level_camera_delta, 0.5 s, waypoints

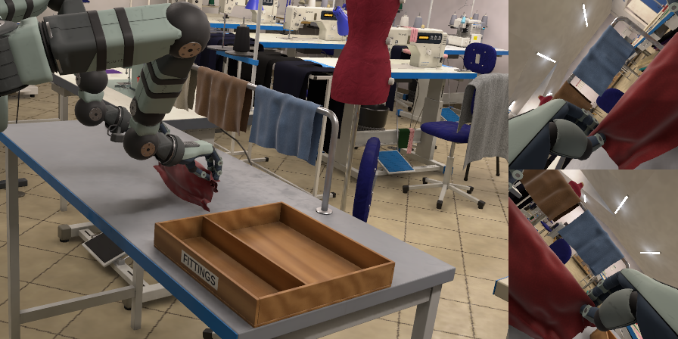R -57 446 1364, 44 83 34, 66 -55 51, 0, tips 12 34 103, 17 46 105, 4 47 105, -11 42 102. L -184 444 1536, 45 84 30, -70 54 -47, 0, tips 14 -37 102, 17 -49 105, 3 -48 104, -10 -45 102. Base. Camera 1354, 3 30 95, 100 -9 0

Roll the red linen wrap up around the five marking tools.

R500498500501500498500t501509497i500492497m499498499 L501498501502500497500t501494497i500507498m500502499r500500500 B500500500
